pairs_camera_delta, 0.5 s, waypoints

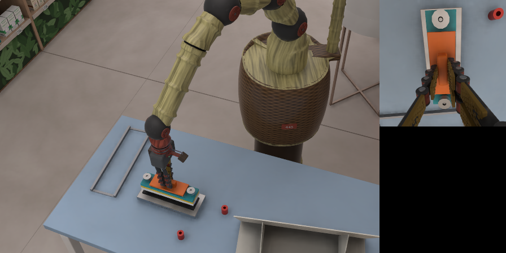R -78 190 1719, 8 68 73, -41 69 -60, 18. Base. Camera 1489, -8 -69 -72

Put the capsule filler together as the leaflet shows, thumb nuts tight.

position x=+0 y=+2 z=+1 rotation rx=-0.1 ry=+0.0 rz=+0.0 grip=+22 | base forward=+0 left=+0 turn_left=+0.0
